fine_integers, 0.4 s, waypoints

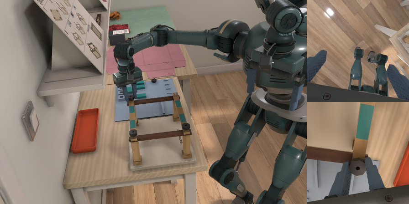R 489 -382 161, 0 0 -100, 97 -23 0, 27. L 449 214 398, 0 0 -100, 0 -100 0, 110. Base. Camera 1086 547 840, -51 -66 -55, -76 65 -8
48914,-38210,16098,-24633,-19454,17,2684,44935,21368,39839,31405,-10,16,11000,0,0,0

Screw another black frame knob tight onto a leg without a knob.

48910,-38213,15998,-30634,-6782,-15,0,44960,21380,39805,31405,-1,13,11000,12,-10,-1
